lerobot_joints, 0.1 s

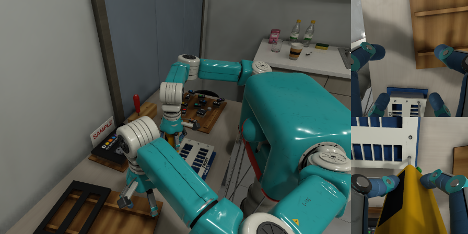R joints 98 23 -68 85 -84 96 -120, 427 14 201, 1 0 -100, 92 38 0, 35, tips 0 -24 122, 25 0 122, 0 25 122, -24 0 122. L joints 89 62 -63 92 -79 102 74, 491 270 247, -1 -1 -100, 91 41 -1, 76, tips 0 45 123, 44 0 123, 0 -45 123, -44 0 123. Torso joints 399. Base. Camera 419 612 757, -1 -81 -59, -100 1 0
{"right_j1.pos": 98.2, "right_j2.pos": 23.2, "right_j3.pos": -67.5, "right_j4.pos": 85.1, "right_j5.pos": -83.6, "right_j6.pos": 96.4, "right_j7.pos": -119.9, "right_grip.pos": 28, "right_thumb_x.pos": 0.0, "right_thumb_y.pos": -23.6, "right_thumb_z.pos": 121.9, "right_index_x.pos": 24.6, "right_index_y.pos": 0.0, "right_index_z.pos": 121.9, "right_middle_x.pos": 0.0, "right_middle_y.pos": 24.8, "right_middle_z.pos": 122.3, "right_ring_x.pos": -23.9, "right_ring_y.pos": 0.0, "right_ring_z.pos": 121.8, "left_j1.pos": 89.3, "left_j2.pos": 62.5, "left_j3.pos": -62.8, "left_j4.pos": 91.6, "left_j5.pos": -78.9, "left_j6.pos": 102.3, "left_j7.pos": 74.2, "left_grip.pos": 60, "left_thumb_x.pos": 0.0, "left_thumb_y.pos": 44.9, "left_thumb_z.pos": 123.2, "left_index_x.pos": 44.1, "left_index_y.pos": 0.0, "left_index_z.pos": 123.1, "left_middle_x.pos": 0.0, "left_middle_y.pos": -44.8, "left_middle_z.pos": 123.1, "left_ring_x.pos": -44.3, "left_ring_y.pos": 0.0, "left_ring_z.pos": 123.2, "t1.pos": 398.9, "forward.pos": 0.0, "left.pos": 0.0, "turn_left.pos": 0.0}

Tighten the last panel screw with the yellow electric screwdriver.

{"right_j1.pos": 98.4, "right_j2.pos": 23.3, "right_j3.pos": -67.3, "right_j4.pos": 85.1, "right_j5.pos": -83.4, "right_j6.pos": 96.7, "right_j7.pos": -121.4, "right_grip.pos": 16, "right_thumb_x.pos": 0.0, "right_thumb_y.pos": 4.4, "right_thumb_z.pos": 105.0, "right_index_x.pos": -13.5, "right_index_y.pos": 0.0, "right_index_z.pos": 96.7, "right_middle_x.pos": 0.0, "right_middle_y.pos": -14.2, "right_middle_z.pos": 95.2, "right_ring_x.pos": 14.1, "right_ring_y.pos": 0.0, "right_ring_z.pos": 95.7, "left_j1.pos": 89.3, "left_j2.pos": 62.5, "left_j3.pos": -62.8, "left_j4.pos": 91.7, "left_j5.pos": -78.9, "left_j6.pos": 102.3, "left_j7.pos": 74.3, "left_grip.pos": 61, "left_thumb_x.pos": 0.0, "left_thumb_y.pos": 44.2, "left_thumb_z.pos": 123.0, "left_index_x.pos": 44.4, "left_index_y.pos": 0.0, "left_index_z.pos": 123.1, "left_middle_x.pos": 0.0, "left_middle_y.pos": -45.1, "left_middle_z.pos": 123.1, "left_ring_x.pos": -44.6, "left_ring_y.pos": 0.0, "left_ring_z.pos": 123.2, "t1.pos": 398.8, "forward.pos": 0.0, "left.pos": 0.0, "turn_left.pos": 0.0}
